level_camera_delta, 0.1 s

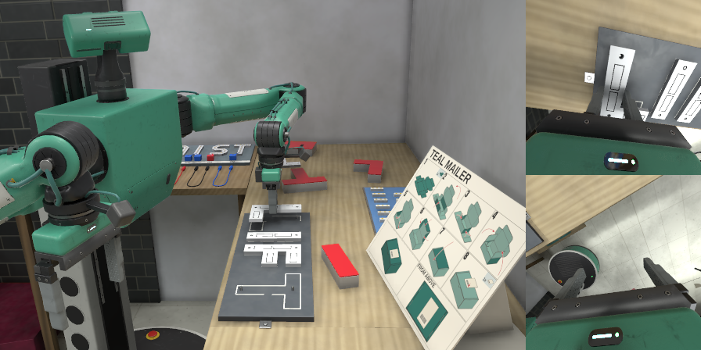R -260 384 603, 0 100 0, -36 0 -93, 110. L 6 556 1288, 0 100 0, -7 0 -100, 35. Base. Camera 606, -1 34 94, 100 4 0

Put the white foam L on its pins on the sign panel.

R500500500500500500500 L500504500500500500491 B500500500
